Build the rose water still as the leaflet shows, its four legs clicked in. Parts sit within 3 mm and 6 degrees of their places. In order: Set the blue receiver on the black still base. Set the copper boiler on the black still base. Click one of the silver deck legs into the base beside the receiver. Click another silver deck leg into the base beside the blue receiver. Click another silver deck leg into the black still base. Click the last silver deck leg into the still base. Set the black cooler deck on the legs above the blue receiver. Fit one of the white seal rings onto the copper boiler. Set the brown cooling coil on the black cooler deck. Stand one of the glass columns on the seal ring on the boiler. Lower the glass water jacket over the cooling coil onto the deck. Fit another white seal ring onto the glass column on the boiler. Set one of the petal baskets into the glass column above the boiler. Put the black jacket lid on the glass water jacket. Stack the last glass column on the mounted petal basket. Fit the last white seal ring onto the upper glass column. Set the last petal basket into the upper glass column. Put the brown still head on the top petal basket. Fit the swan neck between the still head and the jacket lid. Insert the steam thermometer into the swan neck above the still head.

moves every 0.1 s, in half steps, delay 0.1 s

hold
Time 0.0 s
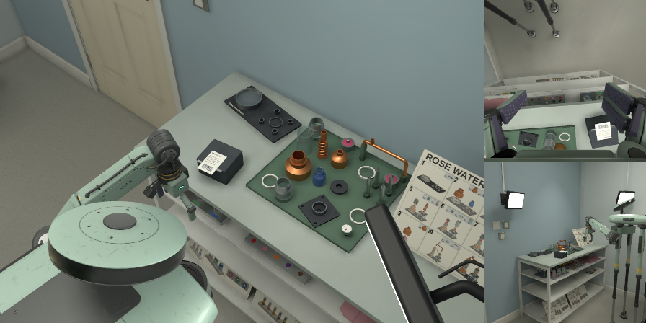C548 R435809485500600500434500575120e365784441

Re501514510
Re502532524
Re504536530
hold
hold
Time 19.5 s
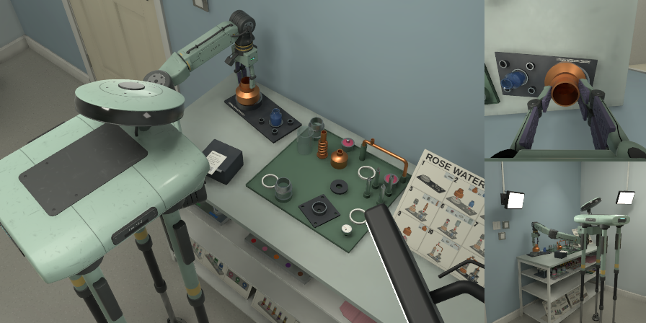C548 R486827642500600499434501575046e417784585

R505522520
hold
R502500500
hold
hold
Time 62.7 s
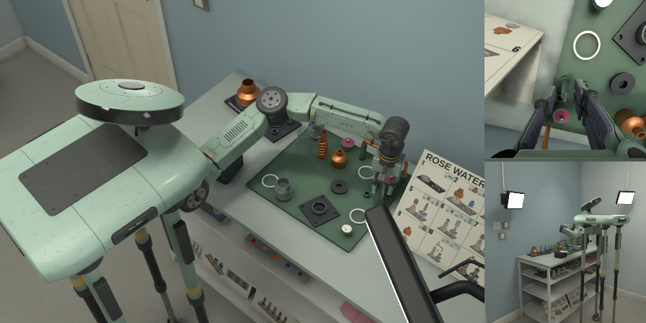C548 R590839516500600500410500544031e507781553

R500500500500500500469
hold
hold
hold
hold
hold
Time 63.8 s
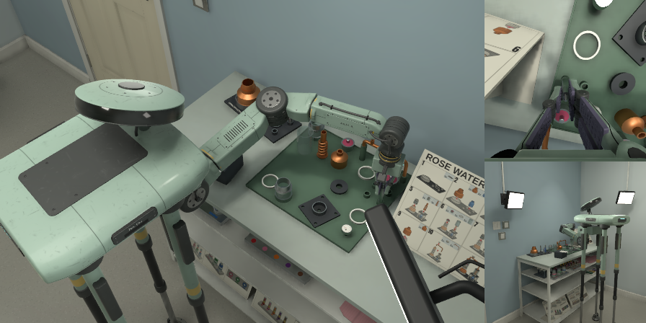C548 R590839516500600500410500544011e507781553

R500484500
R500476500
R500474500
R492470505
R477460510
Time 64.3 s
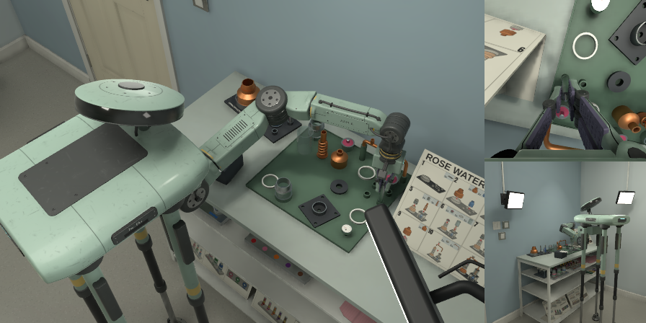C548 R589834516500600500410500544011e507779552

R451460521e456468533
R424470533e436482558
R407484542e427504573
R401496545e419510573
R399500547e412500564
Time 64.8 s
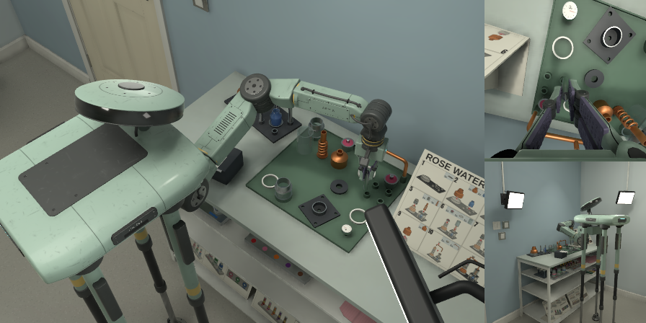C548 R574826522501600500410501544011e494776564

R401502551e407496556
R401502557e403500552
R406502560e403504546
R412504566e402508538
R417504574e400510533
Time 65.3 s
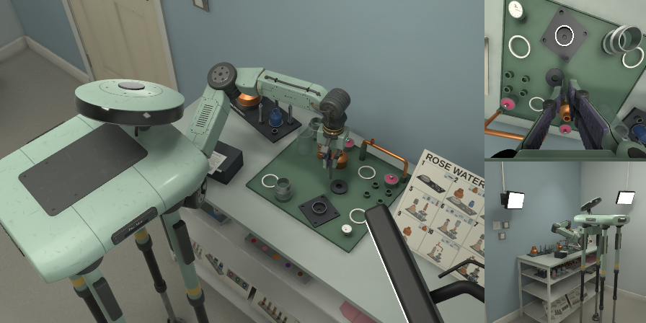C548 R546827538501600500410501544011e463776581

R423504579e404514526
R427502583e407516520
R434502589e411514514
R442502592e416500503
R446502598e424504501
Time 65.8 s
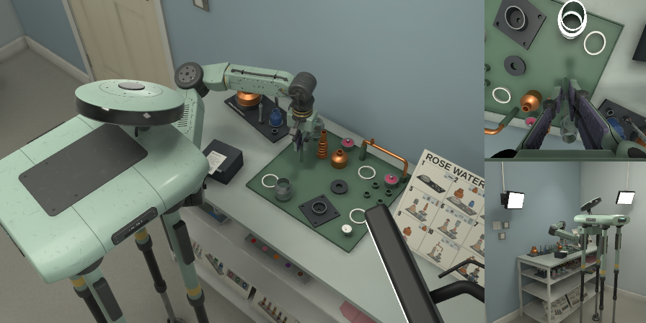C548 R526827560500600500410501544011e438779586

R450502601e436514500
R458502601e450514499
R461502603
R464504599
R468510590
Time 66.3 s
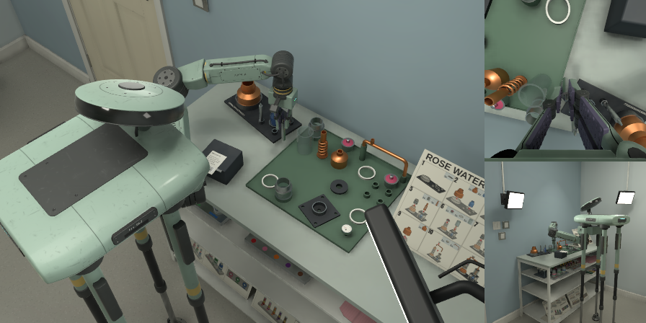C548 R515828585500600499410500544011e426782586

R474518570e480512499
R485526541
R495522516
R500512504
hold
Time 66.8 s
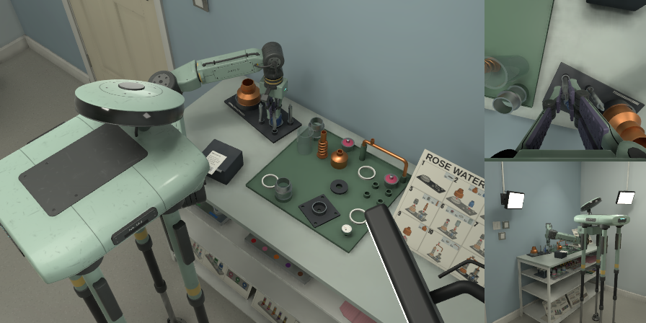C548 R509833601500600500410500544011e421787586

hold
R500500500
R498504498
R498506498
R500508498
R500510500
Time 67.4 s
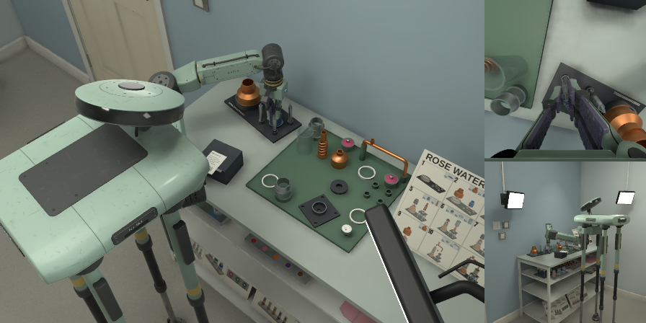C548 R509834600500600500410500544011e421787586

R500510500
R500510500
R500510500
R500512500
R500512500
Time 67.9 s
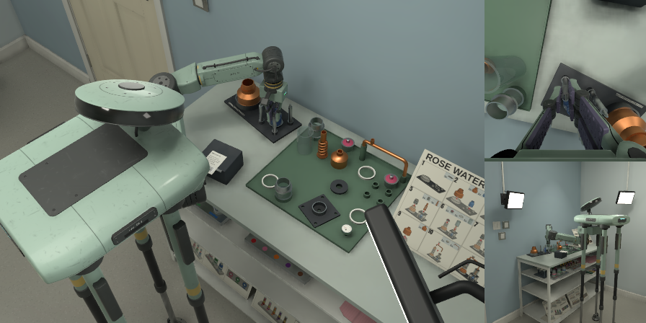C548 R509836600500600500410500544011e421789586

R500512500
R500512500
R500516500
R500522500
R500524500
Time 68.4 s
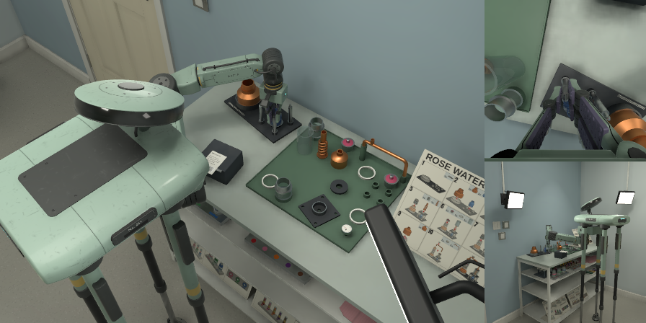C548 R509838600500600501410500544011e421790587

R500502500
hold
hold
hold
hold
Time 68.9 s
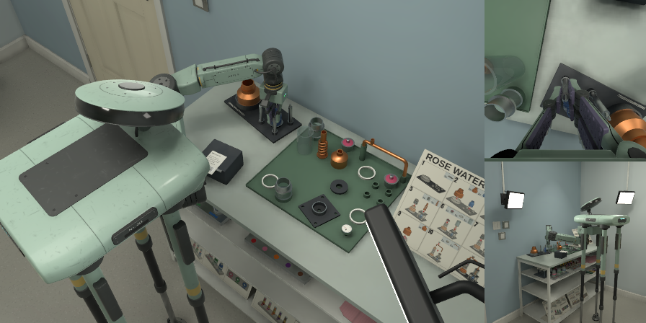C548 R509838600500600500410500544011e421790587

hold
R500498498
R500496498
hold
hold
R500498500500500500500
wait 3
R500500500500500500517
hold
hold
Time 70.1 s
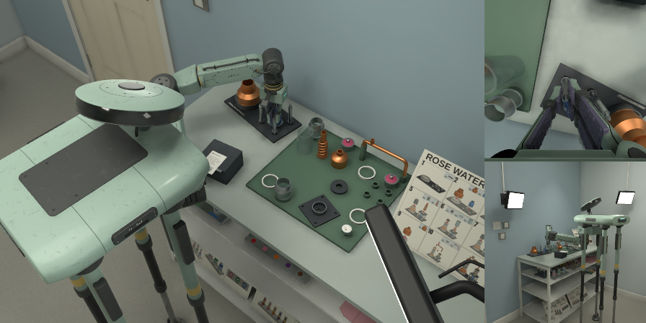C548 R509838600500600500410500544014e421790587

R500500500
hold
hold
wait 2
R500476500500500500533
R500450498
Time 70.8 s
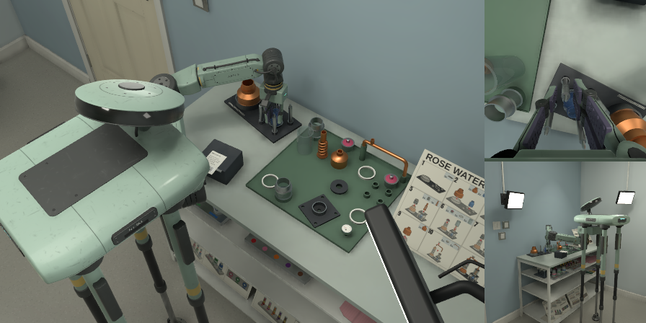C548 R509837600500600500410500544028e421789587

R500426496
R503420490e511458491
R515454457498506500500e514466493
R529496420500512500500
R534522404500516500500
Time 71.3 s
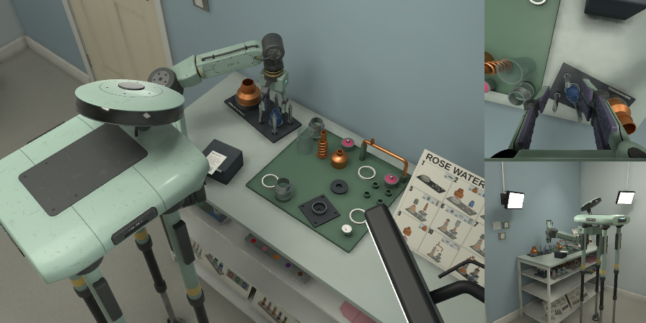C548 R510822596500600500411500546058e423782585

R536526403500518500500
R536526401498522500500e538504506
R536528399498524500500e544502505
R534528402498524500500e550504505
R534526404500524500500e558502502
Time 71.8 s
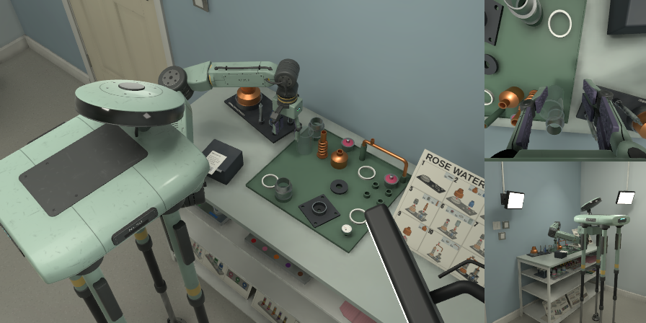C548 R521829567500600500422500563061e435783587

R534526402500526500500e564502500
R534526402498526500500e570504497
R534526402498526500500e574506495
R534526404498524500500e578506491
R536526403498522498500e581506485
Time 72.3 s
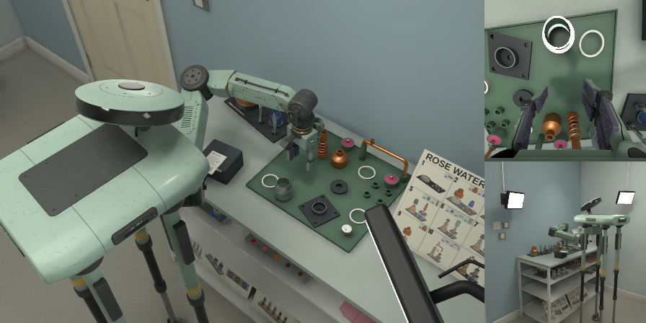C548 R529836543499600501438499578061e451783586

R534526404498520498500e581506481
R532526406500520500500e583504477
R530522414500516500500e578504473
R524518432500510498500e561504476
R517514449498506498500e543504481
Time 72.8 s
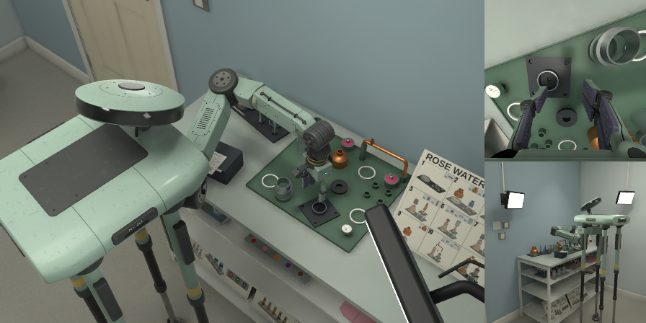C548 R539843516500600501454499589061e477784579

R508506475
hold
hold
R500500500
R500502500
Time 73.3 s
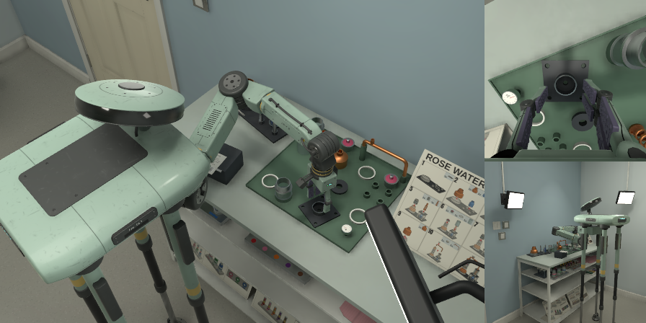C548 R540844511500600500455500590061e479784577

R500510500
R500520500
R500530500
R498536500
R498532500
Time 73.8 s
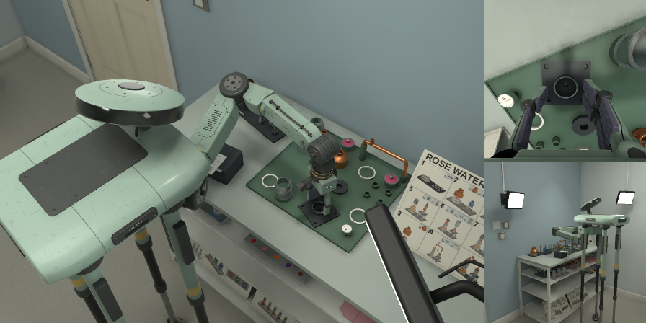C548 R540849511500600500455500590061e480788578

R500522500
hold
R500502500
hold
hold
R500500500500502500475
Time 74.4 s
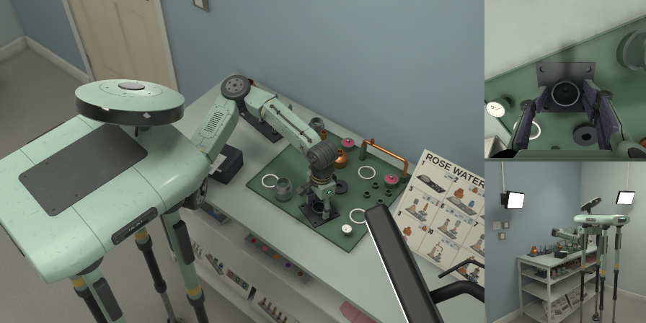C548 R540853511500600500455500590061e480789578

hold
R500500500500500500500
hold
hold
hold
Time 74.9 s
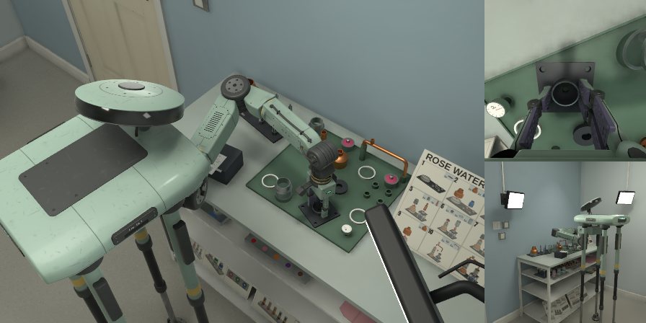C548 R540853511500600500456500590046e480789578

hold
hold
R500498500
R500484500
R500466502e496478496
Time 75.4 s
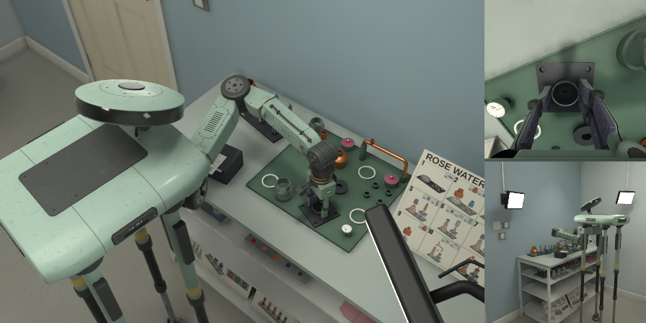C548 R540853511500600500456500590046e480789578

R500444504e492466495
R497426508500498500500
R492416529500496500500
R485420551500496502500
R479434574500496502500
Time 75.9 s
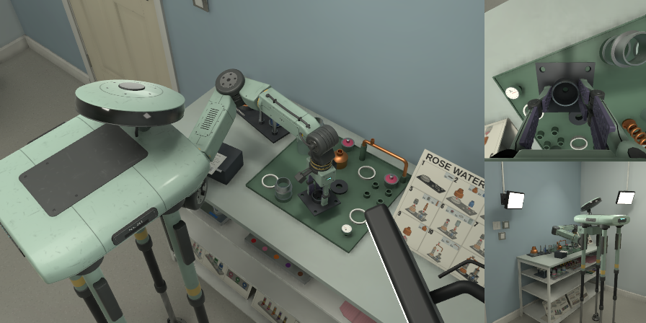C548 R539835515501600500454500589045e473781579

R476450586500496500500e431488521
R474464594500496500500e427496521
R472474594500494500500e431504519
R472482596502494500500e433508516
R473488602502494502500e435508514
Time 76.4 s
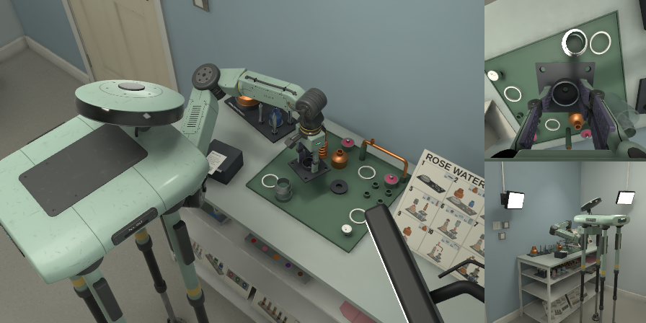C548 R532824539501600499450501587045e453781585

R472494598500494502500
R472496600500494500500e442510508
R472498600502496500500e438484498
R472498598502496500500e443478494
R472496598502494500500
